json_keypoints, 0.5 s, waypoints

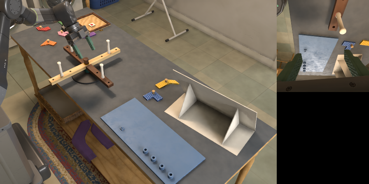R 269 -570 271, -48 -13 -87, 26 -96 0, 80. Camera -813 -10 1128, 56 -46 -69, -64 -77 0
{"arm": {"points": [327.4, -554.0, 375.3, 256.3, -521.6, 271.4, 282.7, -618.1, 271.4]}}

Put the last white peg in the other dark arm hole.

{"done": true}
